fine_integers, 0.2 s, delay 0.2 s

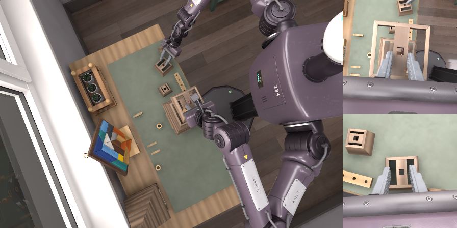R 476 -321 108, 47 34 -82, 58 -81 -1, 34. L 404 17 426, 15 -48 -87, -95 -30 0, 25. Base. Camera 504 125 1191, -2 -11 -99, -99 16 0
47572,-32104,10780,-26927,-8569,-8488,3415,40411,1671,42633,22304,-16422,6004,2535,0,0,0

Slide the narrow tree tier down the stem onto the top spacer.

47624,-32651,10456,-27137,-8275,-8529,3414,40443,1676,42672,22300,-16432,6003,9,4,-1,1
